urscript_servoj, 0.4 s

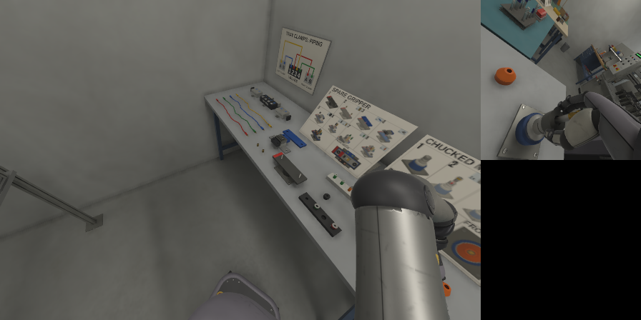R joints 111 -19 -45 88 -157 65 -66, 431 -334 105, 0 1 -100, -82 -57 0, 28, tips 13 19 104, 21 60 105, 5 59 105, -9 34 53. Torso joints 786. Base. Camera 118 40 656, 56 35 -75, 53 -85 0
servoj([1.9324, -0.3329, -0.7924, 1.5272, -2.7369, 1.1355, -1.1531])
rq_move(168)
set_thumb([0.013, 0.019, 0.104])
set_index([0.021, 0.060, 0.105])
set_middle([0.005, 0.059, 0.105])
set_ring([-0.009, 0.034, 0.053])
set_torso([0.786])
set_base([0.000, 0.000, 0.0000])

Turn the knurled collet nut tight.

servoj([1.8426, -0.1166, -0.8568, 1.2623, -2.5134, 1.5545, -0.6231])
rq_move(215)
set_thumb([0.016, 0.046, 0.095])
set_index([0.018, 0.046, 0.102])
set_middle([0.004, 0.045, 0.100])
set_ring([-0.009, 0.034, 0.050])
set_base([0.000, 0.000, 0.0002])
